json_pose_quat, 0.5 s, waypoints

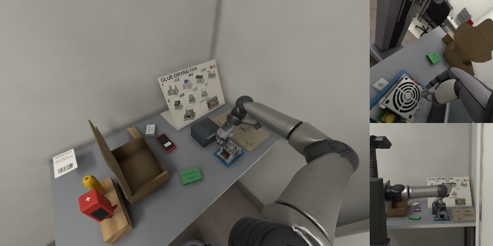R 391 -380 74, -5 -9 -99, -4 99 -9, 0, tips 12 30 104, 14 48 105, 5 36 62, -8 34 55. Base. Head -27 44. Camera 123 -40 593, 64 -33 -70, -46 -89 0
{"arm": {"position": [0.391, -0.380, 0.074], "rotation": [0.025, 0.020, -0.998, 0.047], "gripper": 0.000, "thumb": [0.012, 0.030, 0.104], "index": [0.014, 0.048, 0.105], "middle": [0.005, 0.036, 0.062], "ring": [-0.008, 0.034, 0.055]}, "base": [0.000, 0.000, 0.000], "head": [-0.477, 0.770]}

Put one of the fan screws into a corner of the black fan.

{"arm": {"position": [0.391, -0.380, 0.066], "rotation": [0.024, 0.019, -0.998, 0.047], "thumb": [0.013, 0.032, 0.104], "index": [0.014, 0.046, 0.105]}}
